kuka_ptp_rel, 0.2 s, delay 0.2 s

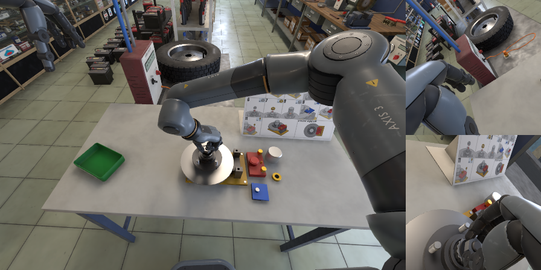R joints 100 30 -102 87 -95 94 -34, 494 -29 988, -1 2 -100, 34 -94 -2, 15, tips 16 32 122, 25 62 123, 6 65 124, -14 43 57. L joints 50 81 -10 119 81 -98 44, 529 298 1316, 0 0 -100, -100 0 0, 96, tips 17 13 122, 29 -106 123, 6 -107 125, -18 -107 121. Torso joints 726. Head -2 49. Camera 128 -2 1478, 66 -3 -75, -4 -100 0

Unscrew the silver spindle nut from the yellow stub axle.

R: PTP_REL {A1 1.69, A2 6.65, A3 -1.91, A4 9.07, A5 -9.07, A6 -11.54, A7 -13.40}
R: GRIP(0.3)
L: PTP_REL {A1 0.39, A2 -0.16, A3 -0.32, A4 -0.04, A5 -0.10, A6 -0.13, A7 0.13}
